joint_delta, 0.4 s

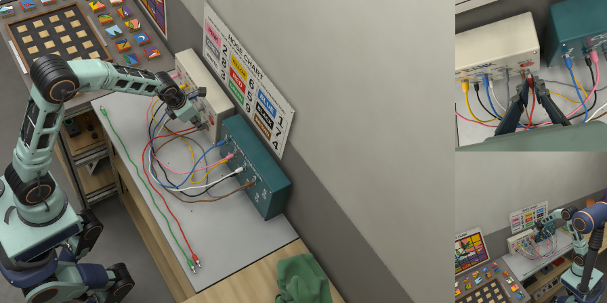R joints -2 19 -3 111 0 25 4, 590 -10 146, 42 -2 -91, -7 -100 -1, 14. Torso joints 316. Base. Camera -12 -875 1543, 37 42 -83, 81 -58 6

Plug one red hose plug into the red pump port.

R493510495494496498511493 B500500500
